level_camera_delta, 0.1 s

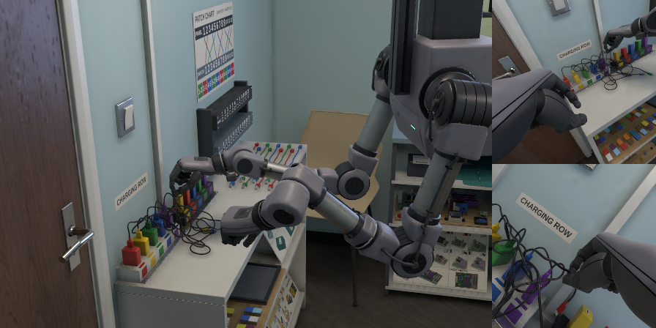R -227 651 1605, -64 77 -6, -76 -64 -7, 0, tips 21 38 125, 21 46 118, 5 34 76, -11 33 67, -26 33 61. L -32 632 1237, -10 92 39, 88 26 -39, 1, tips 21 -32 125, 22 -60 126, 5 -34 76, -11 -33 67, -26 -33 61. Base. Camera 785, -1 34 94, 100 3 0

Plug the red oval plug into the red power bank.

R513491499t500505499i499493496m500500500r500500500l500500500 L500500500500500500499t500500500m500500500r500500500l500500500
